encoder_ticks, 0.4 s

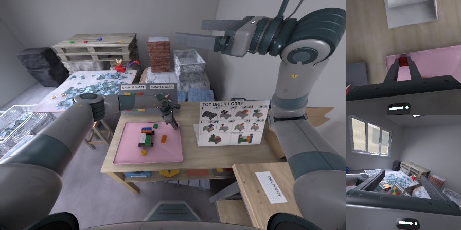R joints 65 30 -19 138 -120 77 28, 553 -62 629, 64 76 -7, 77 -64 8, 128. L joints 75 17 -102 78 -91 53 -30, 650 -22 30, 1 -35 -94, -100 -2 0, 31. Torso joints 808. Head 0 47. Camera 137 -1 712, 68 0 -74, 0 -100 0
2786,2385,1831,3621,684,2922,2364,128,2903,2246,890,2931,1018,2653,1706,31,808,2049,2584

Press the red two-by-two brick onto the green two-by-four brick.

2787,2384,1830,3621,684,2923,2365,128,2955,2336,895,3077,1011,2681,1764,0,808,2049,2584
